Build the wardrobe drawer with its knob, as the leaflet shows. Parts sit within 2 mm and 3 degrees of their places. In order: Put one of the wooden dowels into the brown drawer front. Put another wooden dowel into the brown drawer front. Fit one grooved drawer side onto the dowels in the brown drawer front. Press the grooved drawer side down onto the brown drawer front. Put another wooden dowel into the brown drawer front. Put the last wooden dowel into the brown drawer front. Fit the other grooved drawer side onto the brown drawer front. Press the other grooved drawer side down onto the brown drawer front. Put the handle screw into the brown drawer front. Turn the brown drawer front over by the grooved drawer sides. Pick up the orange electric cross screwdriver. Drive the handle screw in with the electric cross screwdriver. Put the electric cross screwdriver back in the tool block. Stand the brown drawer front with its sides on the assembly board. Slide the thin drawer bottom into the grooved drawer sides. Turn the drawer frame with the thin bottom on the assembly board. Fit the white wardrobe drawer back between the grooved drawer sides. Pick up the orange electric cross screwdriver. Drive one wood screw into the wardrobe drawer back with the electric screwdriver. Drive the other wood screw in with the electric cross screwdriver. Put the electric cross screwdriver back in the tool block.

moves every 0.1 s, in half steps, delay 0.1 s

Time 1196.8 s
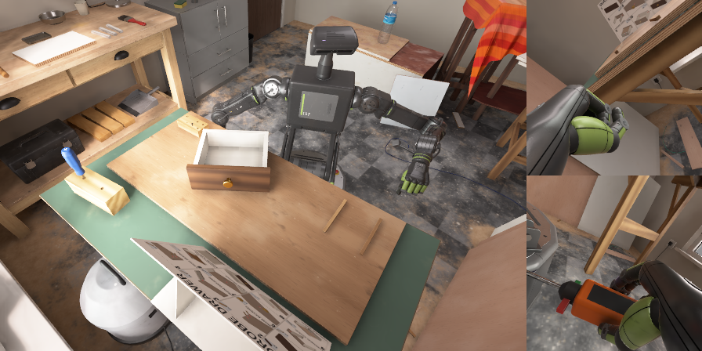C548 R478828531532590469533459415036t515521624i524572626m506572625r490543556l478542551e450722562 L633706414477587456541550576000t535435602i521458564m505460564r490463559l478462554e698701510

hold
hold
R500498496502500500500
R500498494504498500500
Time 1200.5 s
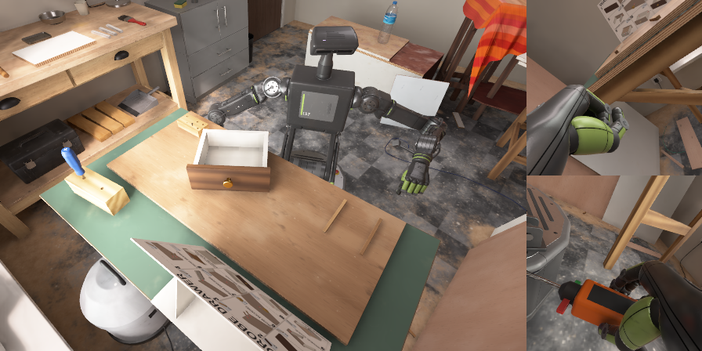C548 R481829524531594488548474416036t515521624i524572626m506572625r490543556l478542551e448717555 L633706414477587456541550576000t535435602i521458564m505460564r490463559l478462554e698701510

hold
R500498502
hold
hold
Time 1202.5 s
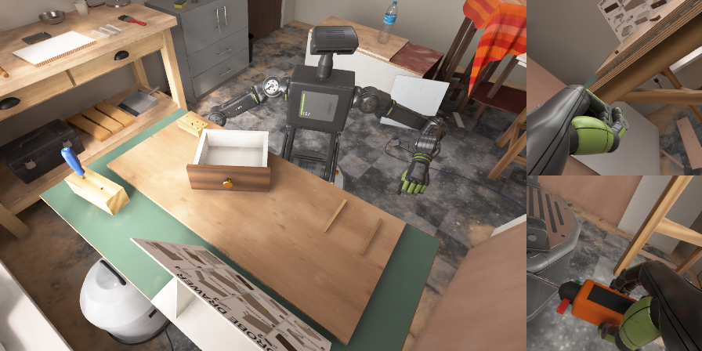C548 R484829519532594494559475424036t515521624i524572626m506572625r490543556l478542551e448718550 L633706414477587456541550576000t535435602i521458564m505460564r490463559l478462554e698701510

hold
hold
hold
R500496500
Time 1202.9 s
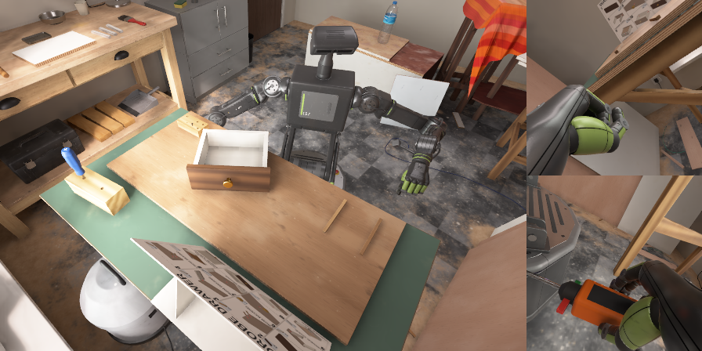C548 R484829519532594494559475424036t515521624i524572626m506572625r490543556l478542551e448718550 L633706414477587456541550576000t535435602i521458564m505460564r490463559l478462554e698701510

hold
R502496500
hold
hold
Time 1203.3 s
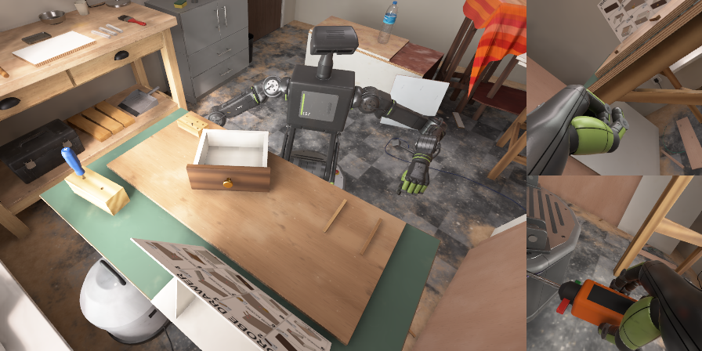C548 R484829519532594494559475424036t515521624i524572626m506572625r490543556l478542551e448718550 L633706414477587456541550576000t535435602i521458564m505460564r490463559l478462554e698701510

hold
hold
R500498500
hold
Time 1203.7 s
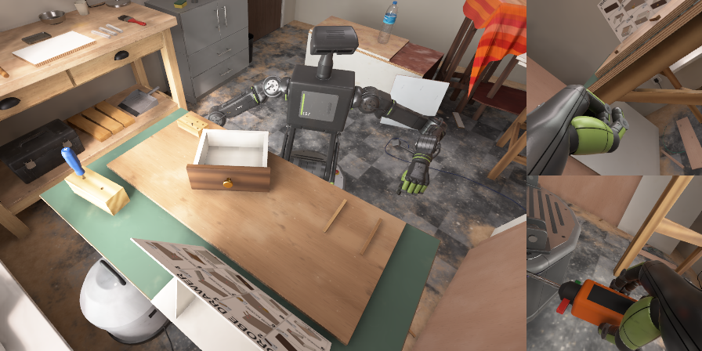C548 R484829519532594494559475424036t515521624i524572626m506572625r490543556l478542551e448718550 L633706414477587456541550576000t535435602i521458564m505460564r490463559l478462554e698701510

R500498500
hold
hold
hold
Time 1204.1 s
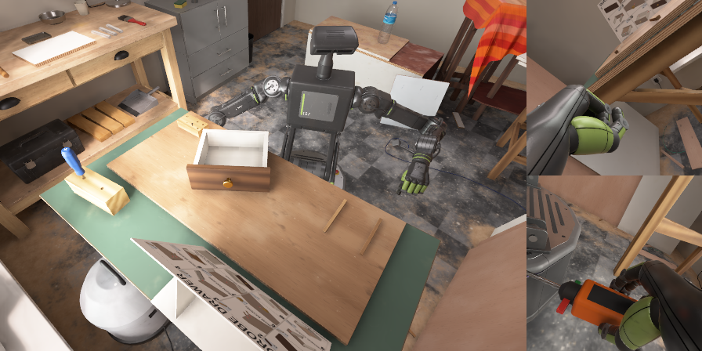C548 R484829519532594494559475424036t515521624i524572626m506572625r490543556l478542551e448718550 L633706414477587456541550576000t535435602i521458564m505460564r490463559l478462554e698701510

hold
R500498500
hold
hold
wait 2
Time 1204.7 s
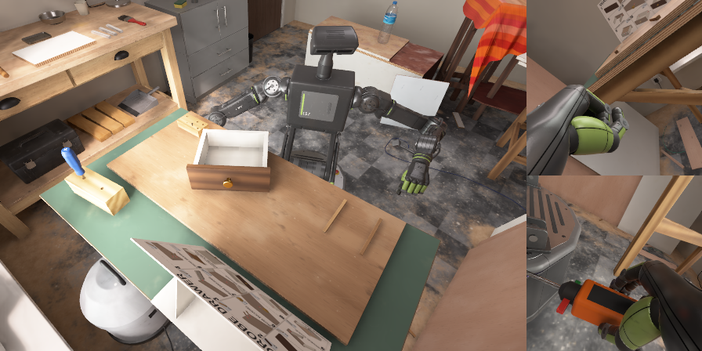C548 R484829519532594494559475424036t515521624i524572626m506572625r490543556l478542551e448718550 L633706414477587456541550576000t535435602i521458564m505460564r490463559l478462554e698701510

hold
R500498500
hold
hold
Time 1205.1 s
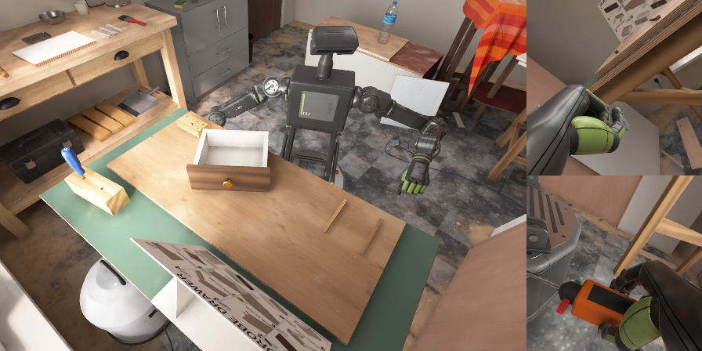C548 R484829519532594494559475424036t515521624i524572626m506572625r490543556l478542551e448718550 L633706414477587456541550576000t535435602i521458564m505460564r490463559l478462554e698701510

hold
hold
hold
hold
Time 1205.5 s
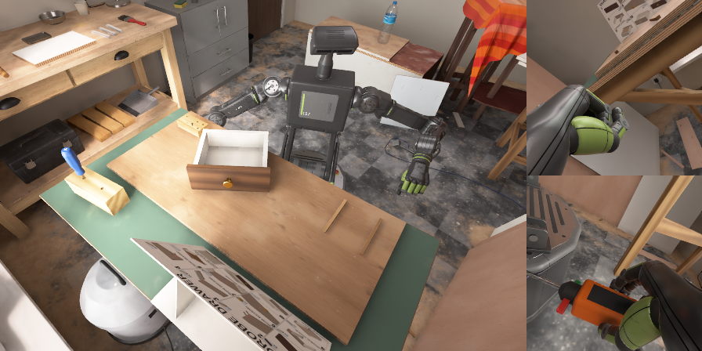C548 R484829519532594494559475424036t515521624i524572626m506572625r490543556l478542551e448718550 L633706414477587456541550576000t535435602i521458564m505460564r490463559l478462554e698701510

R502498500
hold
R502496502
hold
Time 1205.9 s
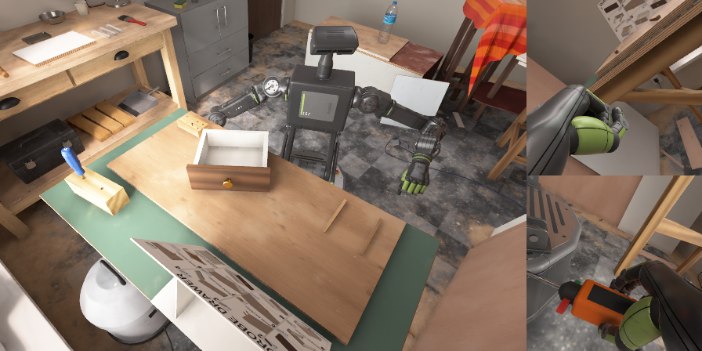C548 R484829519532594494559475424036t515521624i524572626m506572625r490543556l478542551e448718550 L633706414477587456541550576000t535435602i521458564m505460564r490463559l478462554e698701510

hold
R500498500
hold
Ri497476492m499478491
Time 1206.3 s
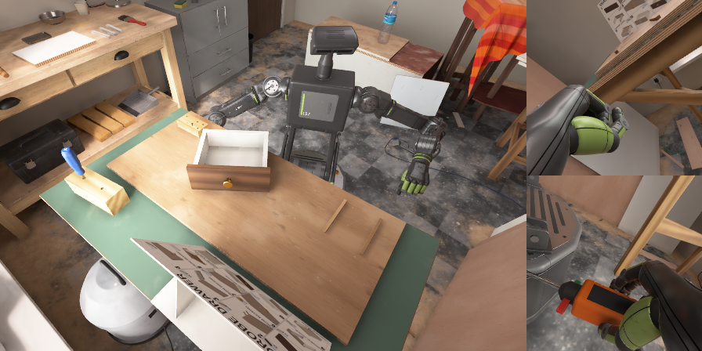C548 R485829520532594494559475424036t515521624i524572626m506572625r490543556l478542551e448718550 L633706414477587456541550576000t535435602i521458564m505460564r490463559l478462554e698701510

hold
hold
hold
hold
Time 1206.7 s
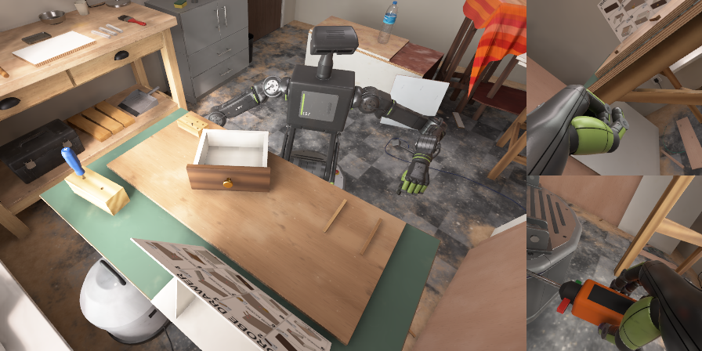C548 R485829520532594494559475424036t515521624i524572626m504572625r490543556l478542551e448718550 L633706414477587456541550576000t535435602i521458564m505460564r490463559l478462554e698701510

R498496496
R498496494
R498496494
R502498492
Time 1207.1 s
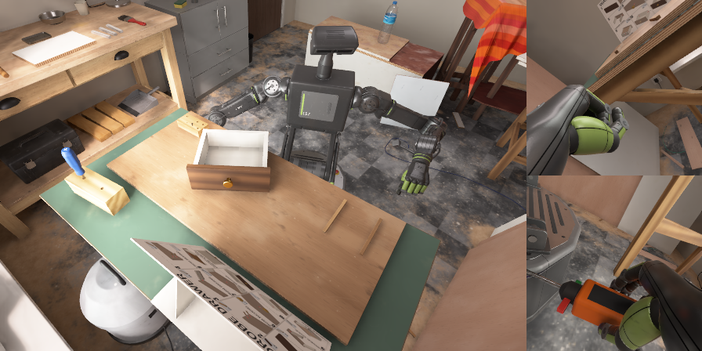C548 R484829519532594494559475424036t515521624i524572626m504572625r490543556l478542551e448718550 L633706414477587456541550576000t535435602i521458564m505460564r490463559l478462554e698701510

R506498492
R510498498
R514496504t505545480m501478491
R516496510
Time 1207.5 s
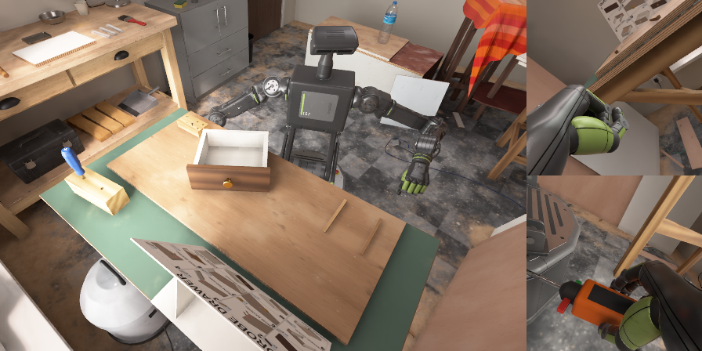C548 R487829518532594494559475424036t515521624i524572626m505572625r490543556l478542551e448718550 L633706414477587456541550576000t535435602i521458564m505460564r490463559l478462554e698701510

R516498512
R518498514
R518498512
R514498512
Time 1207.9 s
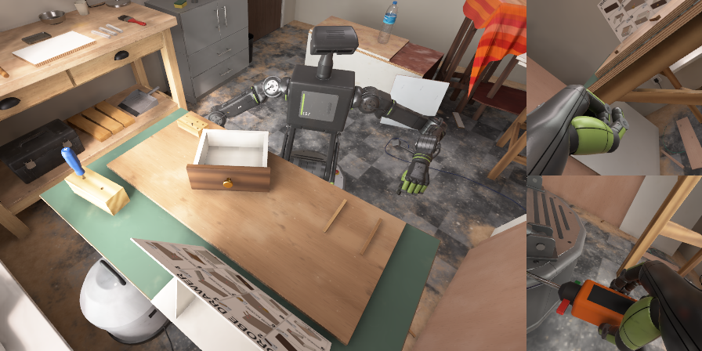C548 R490829521532594494559475424036t514521624i524572626m506572625r490543556l478542551e448718551 L633706414477587456541550576000t535435602i521458564m505460564r490463559l478462554e698701510

R510498512
R504498510
R500498510
R496496510
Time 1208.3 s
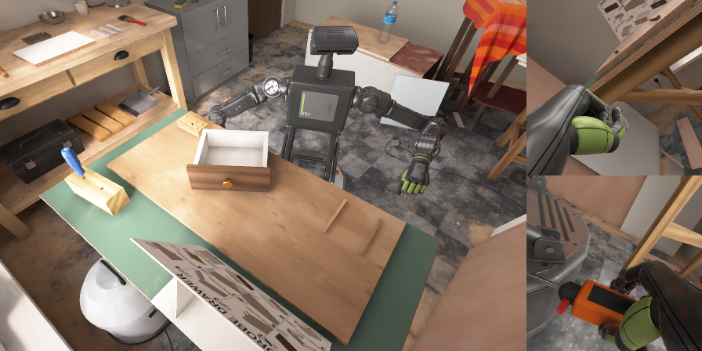C548 R492829523532594494559475424036t514521624i524572626m506572625r490543556l478542551e448718553 L633706414477587456541550576000t535435602i521458564m505460564r490463559l478462554e698701510

R494496508
R494498508
R492498508
R492496508
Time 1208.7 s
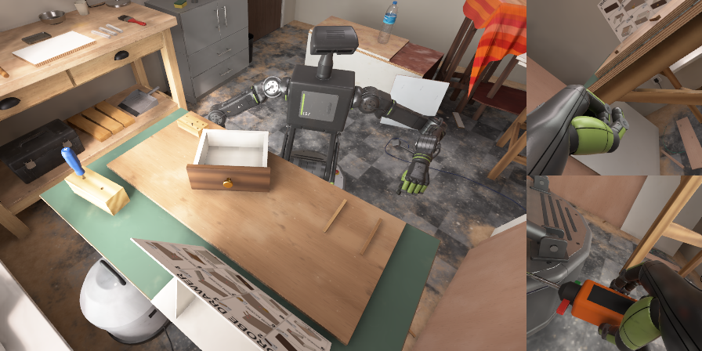C548 R491829525532594494559475424036t514521624i524572626m506572625r490543556l478542551e448718554 L633706414477587456541550576000t535435602i521458564m505460564r490463559l478462554e698701510

R494496506
R494498506
R494498508
R494498508
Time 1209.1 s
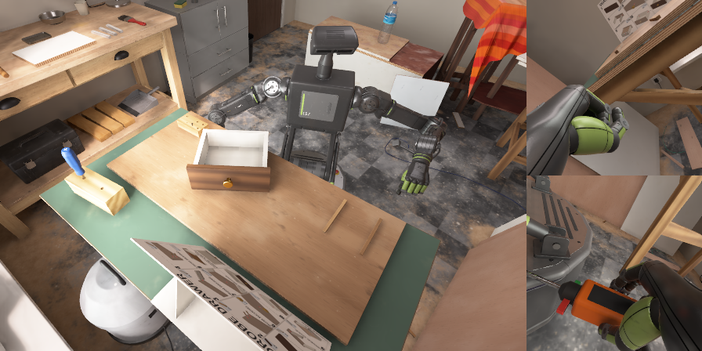C548 R489829527532594494559475424036t514521624i524572626m506572625r490543556l478542551e448718554 L633706414477587456541550576000t535435602i521458564m505460564r490463559l478462554e698701510

R494498508
R494498508
R494498508
R494496508
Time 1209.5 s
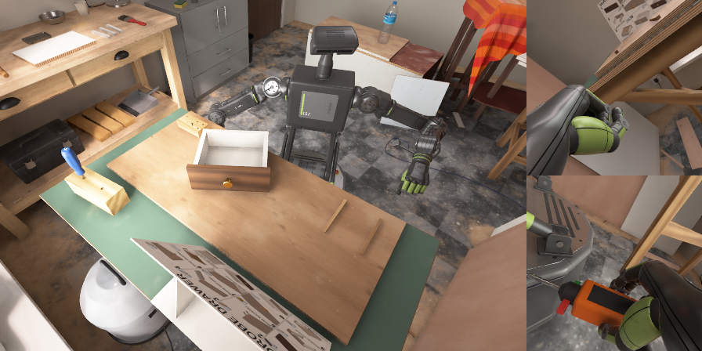C548 R488829529532594494559475424036t514521624i524572626m506572625r490543556l478542551e448718555 L633706414477587456541550576000t535435602i521458564m505460564r490463559l478462554e698701510

R494496506
R496498504
R496498502
hold
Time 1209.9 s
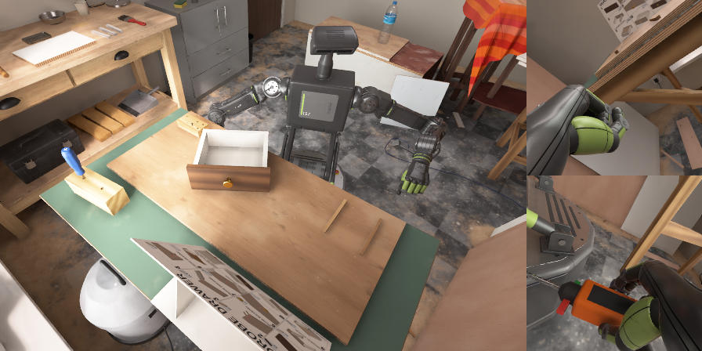C548 R487829530532594494559475424036t514521624i524572626m506572625r490543556l478542551e448717556 L633706414477587456541550576000t535435602i521458564m505460564r490463559l478462554e698701510

hold
R500498500
hold
hold
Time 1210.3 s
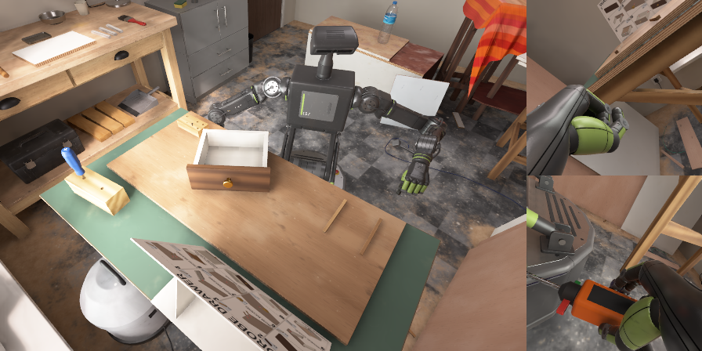C548 R487829530532594494559475424036t514521624i524572626m506572625r490543556l478542551e448717556 L633706414477587456541550576000t535435602i521458564m505460564r490463559l478462554e698701510

hold
R500494500
R500490498
R498488498500498498500
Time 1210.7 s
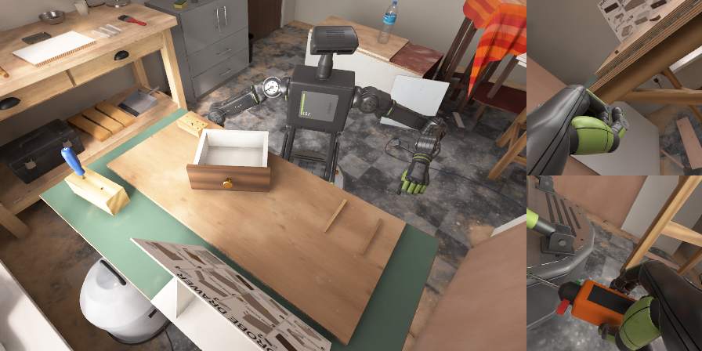C548 R487829530532594494559475424036t514521624i524572626m506572625r490543556l478542551e447717556 L633706414477587456541550576000t535435602i521458564m505460564r490463559l478462554e698701510

R502486496500496498500
R510488492500488500500
R518490488500480500500
R526494482500474500500
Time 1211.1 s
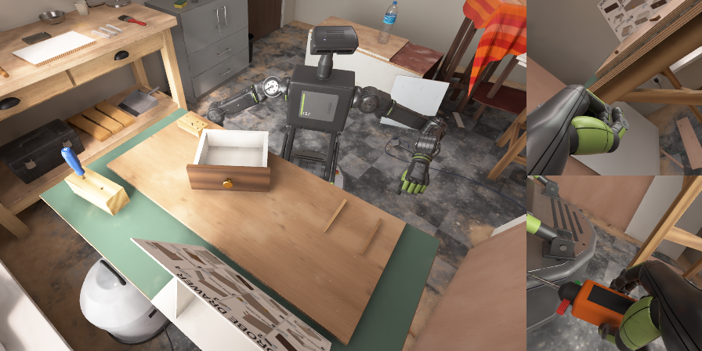C548 R488827529533594496564474428036t514521624i524572626m506572625r490543556l478542551e447715555 L633706414477587456541550576000t535435602i521458564m505460564r490463559l478462554e698701510

R530498480500470500500
R532498478502468500500t507545480
R532498480502468500500e508506462
R530498480500468498500e510508468
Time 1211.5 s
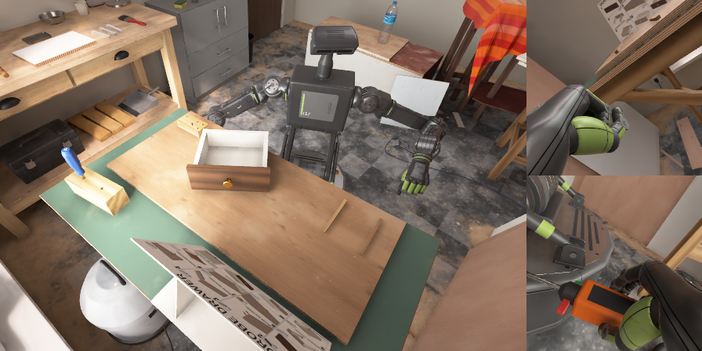C548 R496827524533594504581474447036t515521624i524572626m506572625r490543556l478542551e448716546 L633706414477587456541550576000t535435602i521458564m505460564r490463559l478462554e698701510

R526500482500472500500e510508466
R520500486500480500500e508506472
R512502494502488500500e506506486
R504502498e504506498
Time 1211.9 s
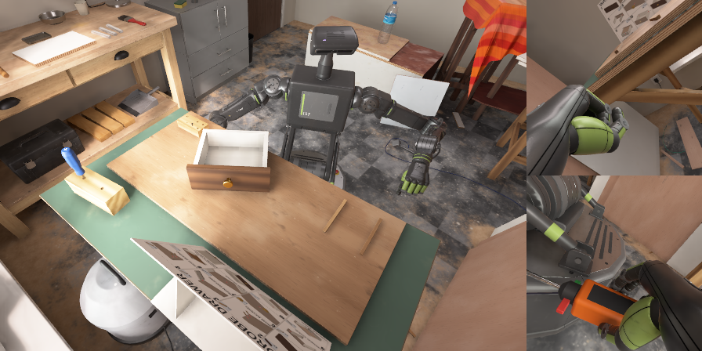C548 R500827522532594509588474460036t515521624i524572626m506572625r490543556l478542551e450717541 L633706414477587456541550576000t535435602i521458564m505460564r490463559l478462554e698701510

Re500502504
R500498500
hold
hold
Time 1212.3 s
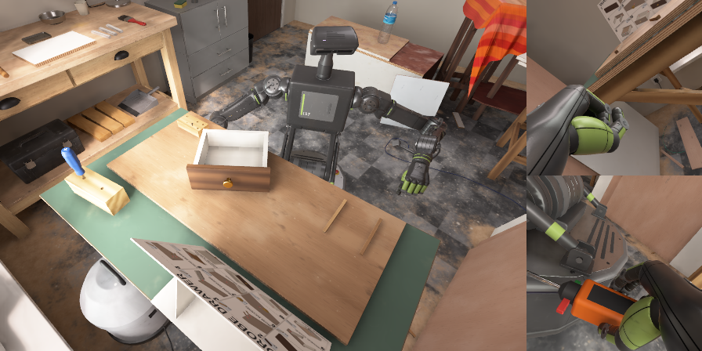C548 R501828522532594510588474461036t515521624i524572626m506572625r490543556l478542551e450718541 L633706414477587456541550576000t535435602i521458564m505460564r490463559l478462554e698701510

hold
hold
R498500500
hold
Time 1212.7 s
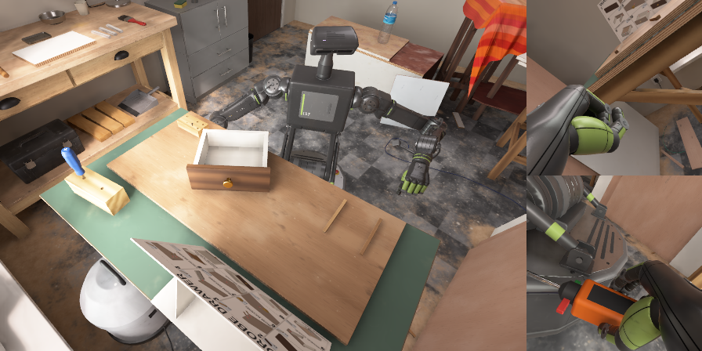C548 R501828522532594510588474461036t515521624i524572626m506572625r490543556l478542551e450718541 L633706414477587456541550576000t535435602i521458564m505460564r490463559l478462554e698701510

R496500498
hold
R496498500
R494498502
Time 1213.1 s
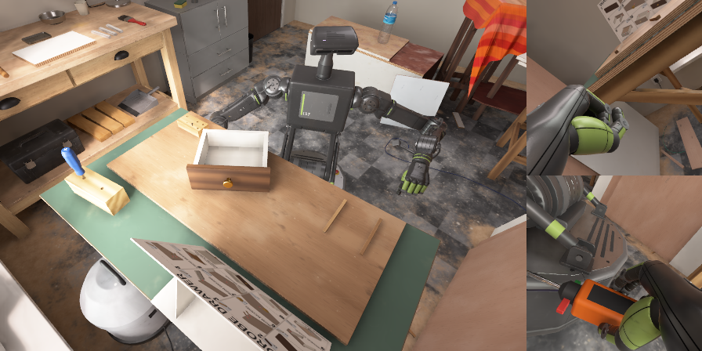C548 R500828521532594510588474461036t515521624i524572626m506572625r490543556l478542551e451719541 L633706414477587456541550576000t535435602i521458564m505460564r490463559l478462554e698701510

R492498500
R494498500
R494496500
R494496500
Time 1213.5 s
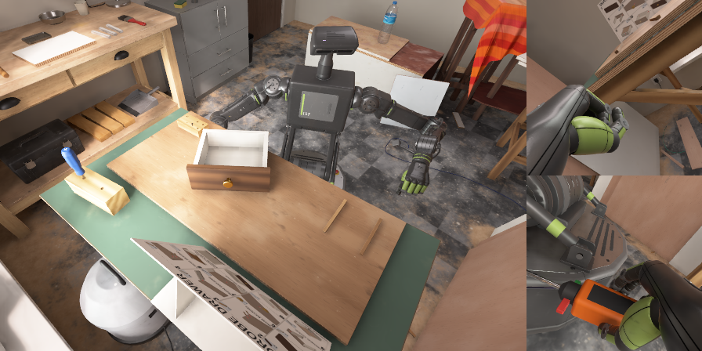C548 R498828522532594510588474461036t515521624i524572626m506572625r490543556l478542551e450719541 L633706414477587456541550576000t535435602i521458564m505460564r490463559l478462554e698701510

R494498500
R494498500
hold
R494496500
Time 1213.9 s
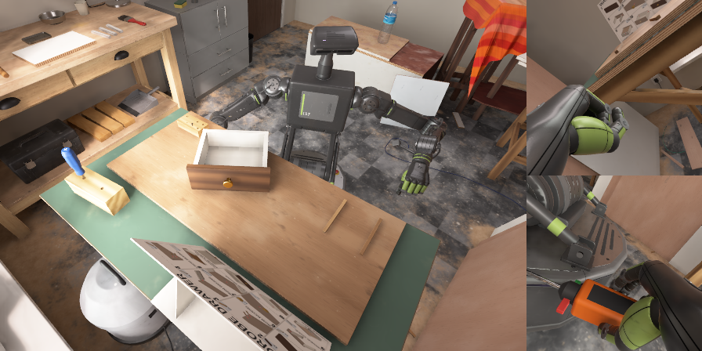C548 R497828522532594510588474461036t515521624i524572626m506572625r490543556l478542551e450719541 L633706414477587456541550576000t535435602i521458564m505460564r490463559l478462554e698701510

hold
R496498500
hold
hold
